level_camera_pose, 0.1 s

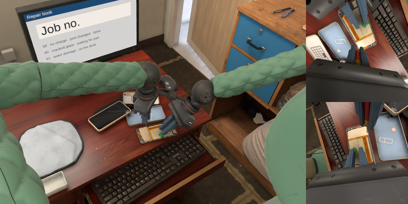R 73 803 650, -64 74 -22, -33 0 95, 13. L 4 765 669, 1 100 0, -38 0 -93, 13. Base. Camera 824, 3 71 70, 100 -4 0
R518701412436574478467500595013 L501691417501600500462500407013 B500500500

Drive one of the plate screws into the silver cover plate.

R518702412437574478467500595013 L501692417501600500474500404000
